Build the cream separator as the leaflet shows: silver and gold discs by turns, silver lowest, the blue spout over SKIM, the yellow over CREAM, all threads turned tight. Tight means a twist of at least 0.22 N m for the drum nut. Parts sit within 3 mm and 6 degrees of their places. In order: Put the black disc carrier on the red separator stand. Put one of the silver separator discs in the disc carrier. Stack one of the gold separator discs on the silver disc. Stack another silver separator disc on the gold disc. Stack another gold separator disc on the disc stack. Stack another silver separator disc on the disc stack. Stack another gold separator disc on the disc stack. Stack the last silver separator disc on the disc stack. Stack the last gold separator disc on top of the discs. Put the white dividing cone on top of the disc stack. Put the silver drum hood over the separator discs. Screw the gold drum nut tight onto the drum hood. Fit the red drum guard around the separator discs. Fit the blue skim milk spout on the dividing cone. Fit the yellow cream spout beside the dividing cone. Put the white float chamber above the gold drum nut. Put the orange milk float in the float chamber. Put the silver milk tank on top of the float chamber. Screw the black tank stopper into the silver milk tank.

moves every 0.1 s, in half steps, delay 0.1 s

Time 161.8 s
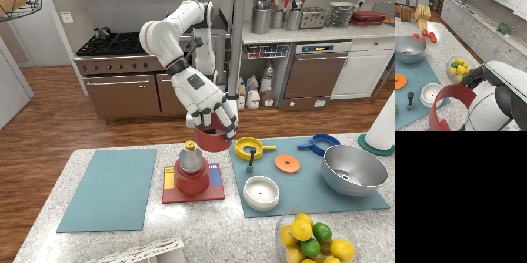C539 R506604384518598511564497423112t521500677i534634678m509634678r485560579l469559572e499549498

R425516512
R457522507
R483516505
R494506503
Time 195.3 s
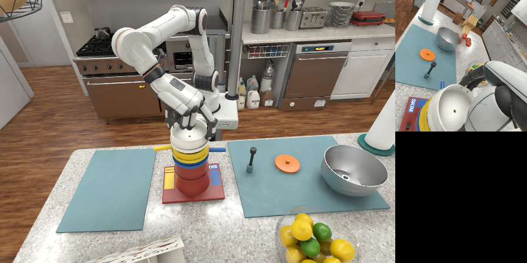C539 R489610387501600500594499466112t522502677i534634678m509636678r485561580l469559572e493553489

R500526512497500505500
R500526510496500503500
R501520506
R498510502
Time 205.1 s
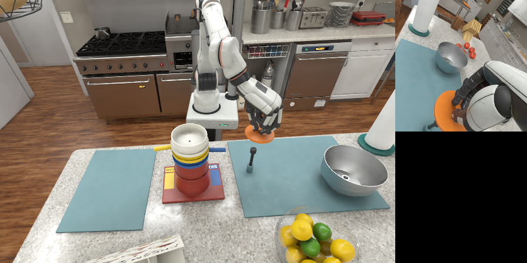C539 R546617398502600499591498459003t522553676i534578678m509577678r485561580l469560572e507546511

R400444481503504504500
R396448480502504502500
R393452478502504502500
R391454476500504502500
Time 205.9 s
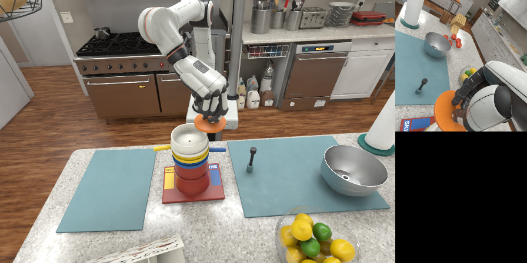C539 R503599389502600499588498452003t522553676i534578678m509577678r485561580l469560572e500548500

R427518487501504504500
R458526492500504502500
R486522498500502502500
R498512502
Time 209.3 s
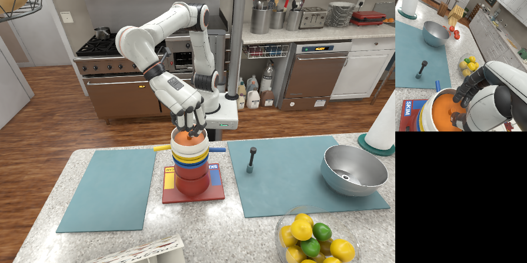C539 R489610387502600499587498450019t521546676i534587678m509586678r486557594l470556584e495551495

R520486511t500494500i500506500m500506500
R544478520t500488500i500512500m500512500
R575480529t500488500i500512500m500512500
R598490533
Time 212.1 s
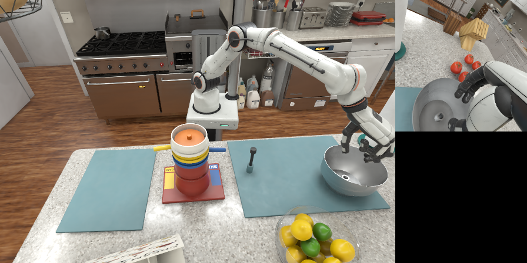C539 R637641384499600501587501450045t521533676i534600678m509600678r486557594l470556584e542566478

R503516495
hold
hold
hold
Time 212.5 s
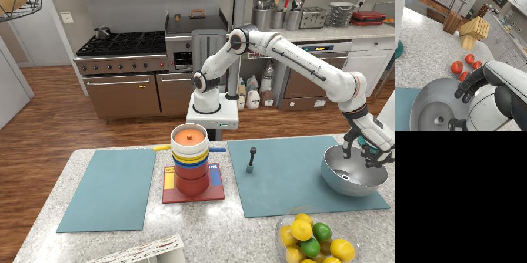C539 R639644383501600500587499450045t521533676i534600678m509600678r486557594l470556584e544568476

R496522501
R494548501
R494566501
R496570501
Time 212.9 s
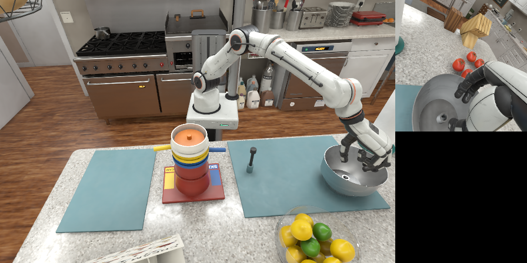C539 R638651383501600500587499450045t521533676i534600678m509600678r486557594l470556584e544568476

R498572502
R498570502
R498558502
R496542503
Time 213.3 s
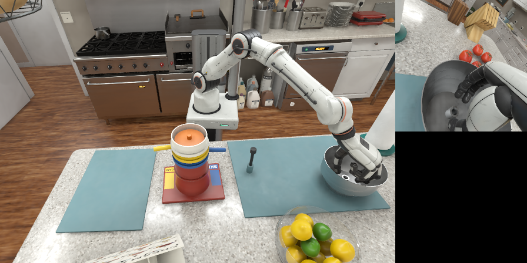C539 R638669382501600500587499450045t521533676i534600678m509600678r486557594l470556584e546572473

R498518502
hold
hold
Rt500503500i500497500m500498500
Rt500508500i500491500m500492500
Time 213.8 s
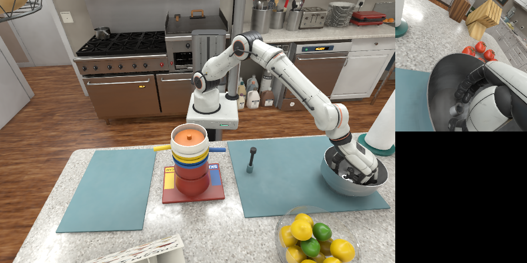C539 R638671382501600499587499450045t521533676i534600678m509600678r486557594l470556584e546573472

Rt500512500i500488500m500489500
Rt500511500i500487500m500488500
Rt500510500i500488500m500488500
Rt500497500i500494500m500495500
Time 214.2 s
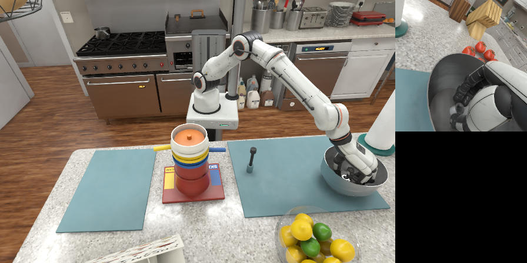C539 R638671383501600499587499450020t521544677i534585678m509586678r486557594l470556584e546573472

Rt500500499m500500499
Rt501513496i498494497m500496497r500501498l500500499
Rt502524493i497489495m499490495r500500496l501500496
Rr500500496
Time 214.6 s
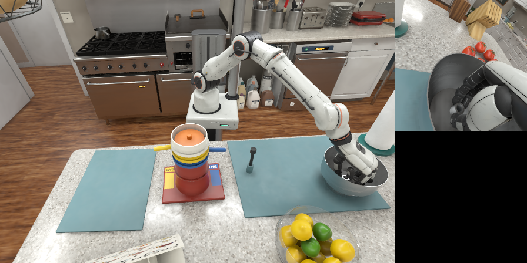C539 R638671382501600500587499450017t521545676i534582678m509584677r486557593l470556584e547573472

Rt503520494r500500496l501501496
R498484500t503521493i498489496m500490496r500500496l501501496
R496470503t504524492i498488496m500489495r500501496
R493448505t503527490i497486495m499487494r500501496l500501497
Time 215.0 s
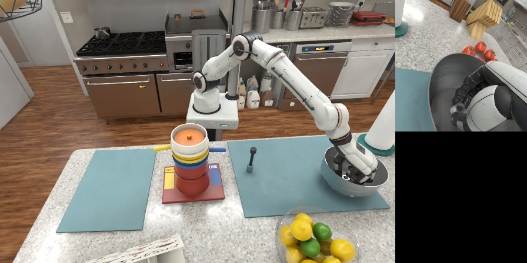C539 R638671383501600500587499450014t521547676i534582677m509583677r486557588l470557579e546573472

R485428508t502528490r500501496l500501497
R468410515500502500500r500501496l500501497
R449404524500504500500i497485494r499501497l500501497
R432406529
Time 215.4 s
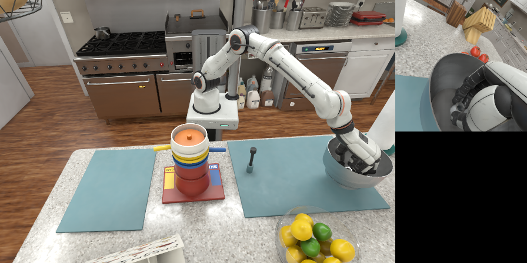C539 R633655385501600499586499449013t522548676i534582678m508583677r486558582l470558574e539564480

R422414532500502502500r499502498l500501499
R414422532502502502500
R408430531502502502500
R403436527502504502500t501527490r500502499
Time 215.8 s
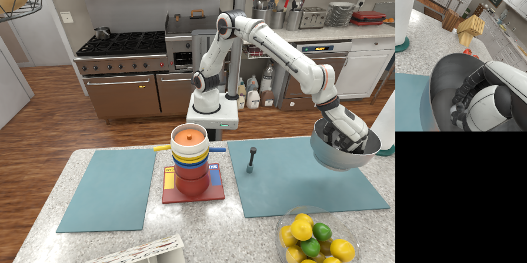C539 R619639390502600499585498447013t522548676i534582678m508583677r486559580l469559573e530555489

R401438528
R396442524503502504500
R396446520503502504500
R394448519502502502500
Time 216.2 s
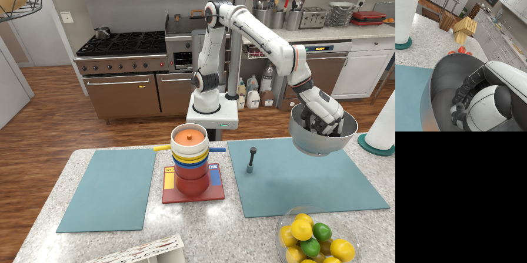C539 R597627396502600498584497445013t521548676i534582678m508583677r486561579l469559573e518548502

R391450515502502502500
R388454511503502504500
R388456509503504504500
R389458505
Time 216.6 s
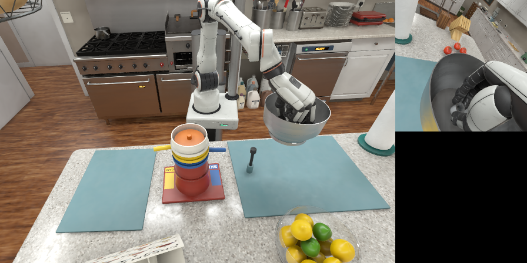C539 R570616399502600499582497443013t521548676i534582678m508583677r486561579l469559573e509545515

R389460501502502502500
R386464497503502504500
R386464495503504504500
R387468491
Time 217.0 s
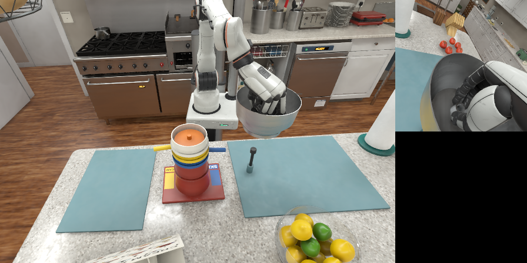C539 R549609399502600499581497442013t521548676i534582678m508583677r486561579l469559573e507545518

R385470488502502502500t500527490i497486495
R384474484502504502500
R385476479501504504500
R387480477501504504500
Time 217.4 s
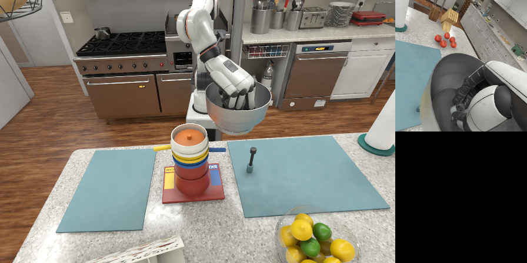C539 R521602396502600499579497439013t520548676i533582678m508583677r486561579l469559573e505546514

R388484473
R392490470502504502500
R404498468
R429508475500504502500
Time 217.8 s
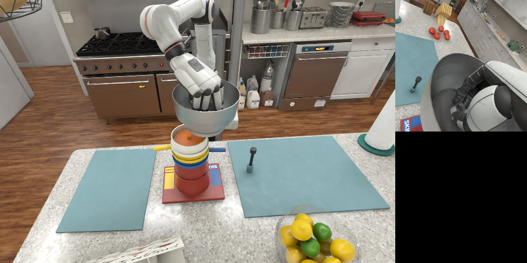C539 R500599390502600499578498437013t520548676i533582678m508584677r486561579l469559573e501547506

R457514484
R483508495
hold
R500496502
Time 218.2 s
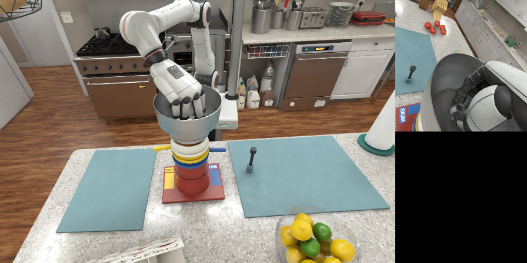C539 R489602386502600499577498436013t520548676i533581678m508584677r486561579l469559573e497549500

hold
R498498502
R499512506498500498500
R498526510497500496500
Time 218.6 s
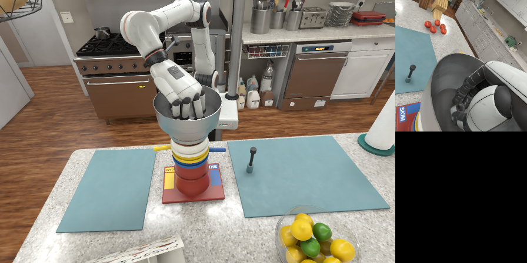C539 R489603386501600499577498436013t520548676i533581678m508584677r486561579l469559573e498549500

R498526510497500496500
R499518506
R498508502
hold
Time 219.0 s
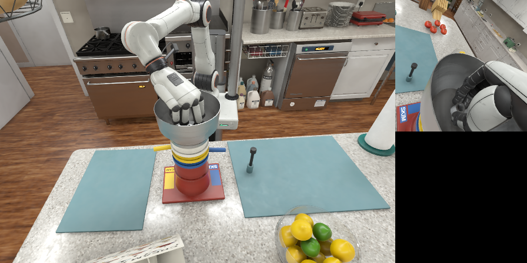C539 R489608387503600498577496436013t520548676i533581678m508584677r486561579l469559573e498548502

R501496504
hold
R501498504t500520493i498489496m500489495
Rt500507498i499496499m500496499
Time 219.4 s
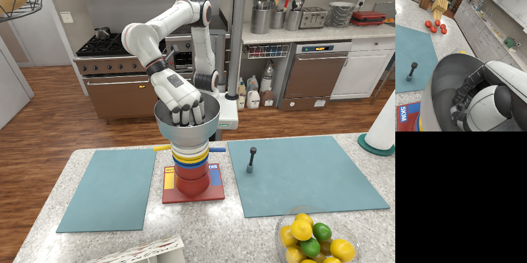C539 R489609387503600498577496436013t520548676i533581678m508584677r486561579l469559573e498548502

R498500502t500499500i500501500m500501500
Rt500499500i500501500m500501500
R500502502t500499500i500502500m500502500
Rt500498500i500502500m500502500
R500496502t500495500i500507500m500506500r500499502l500499502
